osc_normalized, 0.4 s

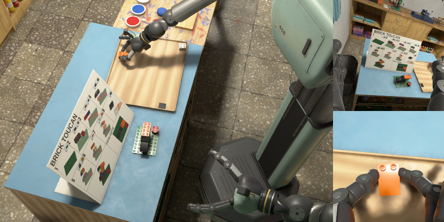R 535 -579 821, 66 -22 -72, -32 -95 0, 25, tips 0 -22 144, 23 90 140, 0 21 146, -23 89 140. L 510 286 1266, 70 -67 -25, -61 -74 26, 126, tips 0 76 145, 23 -74 147, 0 -74 147, -23 -74 147. Base. Camera 733 586 2166, -18 -50 -85, -95 32 2

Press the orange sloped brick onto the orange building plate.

[0.000, -0.003, 0.149, 0.000, 0.000, 0.000, 0.84, 0.000, 0.000, 0.000, 0.000, -0.038, 0.021, 0.000, 0.000, 0.000, 0.000, -0.026, 0.015, 0.000, 0.000, 0.000, 0.000, 0.000, 0.000, -1.00, 0.000, 0.000, 0.000, 0.000, 0.000, 0.000, 0.000, 0.000, 0.000, 0.000, 0.000, 0.000, 0.000, 0.000, 0.000]
